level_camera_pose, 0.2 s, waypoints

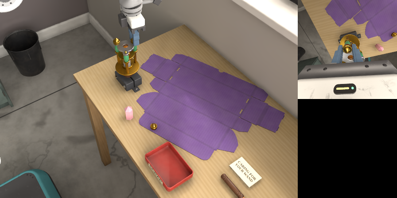R -58 726 852, 2 100 2, 38 1 -92, 24. Camera 926, -1 78 62, 100 1 0
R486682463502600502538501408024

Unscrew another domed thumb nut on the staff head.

R485682462501600501579500439012
